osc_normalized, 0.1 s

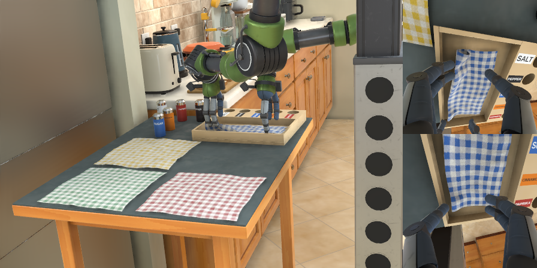R 222 -167 62, 0 -18 -98, 0 -98 18, 67, tips 0 -48 146, 12 36 147, -12 36 147. L 405 -183 65, 1 -18 -98, -1 -98 18, 55, tips 0 37 146, 12 -36 147, -12 -35 146. Base. Camera -188 1393 525, 37 -88 -29, -93 -36 -9

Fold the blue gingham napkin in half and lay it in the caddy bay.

[-0.001, 0.040, 0.047, 0.031, -0.009, 0.005, 0.02, 0.000, 0.016, 0.000, 0.000, 0.000, 0.000, 0.000, 0.000, 0.000, 0.001, 0.035, 0.047, 0.028, -0.001, 0.000, 0.13, 0.000, 0.000, 0.000, 0.000, 0.000, 0.000, 0.000, 0.000, 0.000, 0.000, 0.000, 0.000]
